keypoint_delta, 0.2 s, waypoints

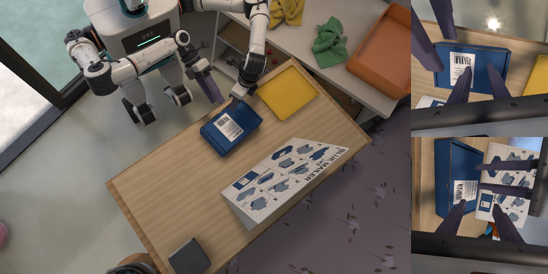R 87 907 441, 55 58 -61, 38 -82 -43, 61. L 166 944 443, -8 99 -7, 57 10 82, 35. Base. Camera 1113, 4 95 30, 100 -5 0

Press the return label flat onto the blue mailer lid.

R500501500501495498498502503 L536481530493501497494499497 B500500500
